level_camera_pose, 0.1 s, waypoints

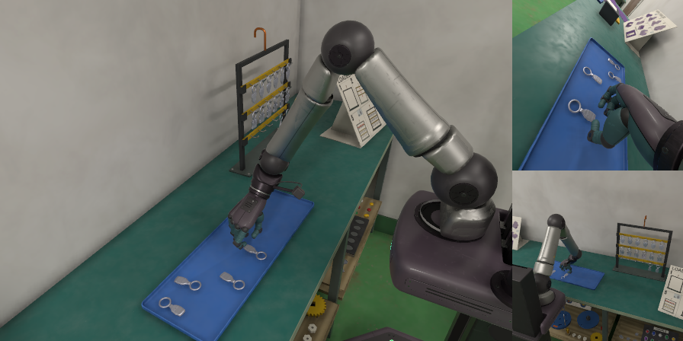R -30 688 718, -5 100 4, -64 0 -77, 15, tips 17 26 107, 18 68 107, 6 43 74, -10 40 66, -22 40 59. Base. Camera 1496, -1 54 84, 100 1 0
R493672430495600504436500423015t500500500i500500500m500500500r500500500l500500500 B500500500

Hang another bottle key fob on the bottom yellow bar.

R492677430495600504436500423014t500499500m499500500
